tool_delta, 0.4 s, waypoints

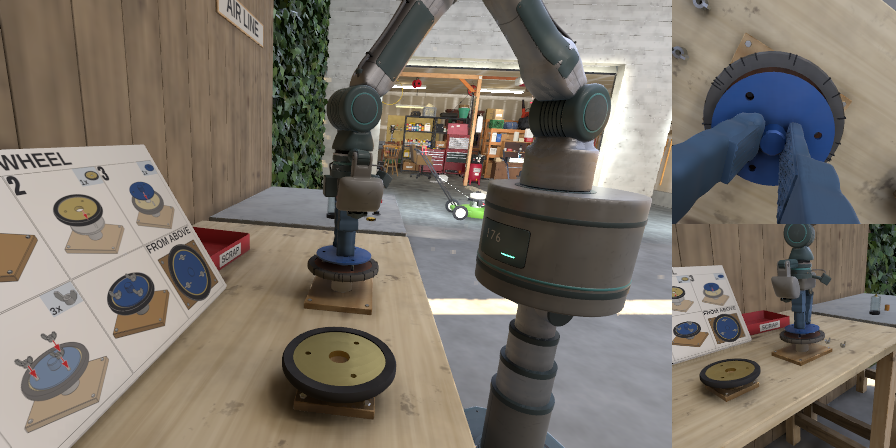R 28 206 645, 0 100 0, 15 0 -99, 18. Base. Camera 1122, 1 24 97, 100 -5 0

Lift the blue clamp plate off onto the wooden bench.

R500500486500500500494 B500500500
